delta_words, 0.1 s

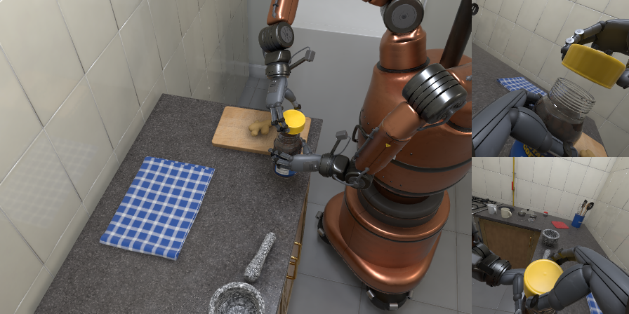R 103 845 852, 46 83 -32, -57 -1 -82, 60, tips 13 2 105, 20 75 105, 5 75 106, -9 36 48. L 94 948 857, -44 20 88, 89 0 45, 77, tips 12 6 104, 17 -88 105, 3 -80 106, -11 -79 102. Camera 1106, -4 75 65, 100 5 0

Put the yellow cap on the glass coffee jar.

R right 0 close 15t501506500i500498500m500497500r500500500 L up 1 close 15t504470502i500514503m501510499r500501500
